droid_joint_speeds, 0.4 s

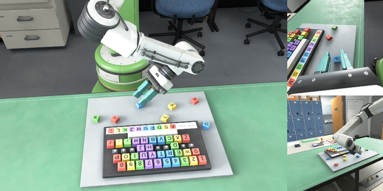R joints 34 85 -124 115 -123 112 166, 673 -74 54, 16 -77 -62, -98 -20 0, 33. Torso joints 382. Base. Camera 1290 -223 722, -67 18 -72, 26 97 0

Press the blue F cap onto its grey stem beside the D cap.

[-0.01, -0.06, -0.07, -0.03, -0.09, -0.06, 0.00, 0.84, 0.000, 0.000, 0.000, 0.000]
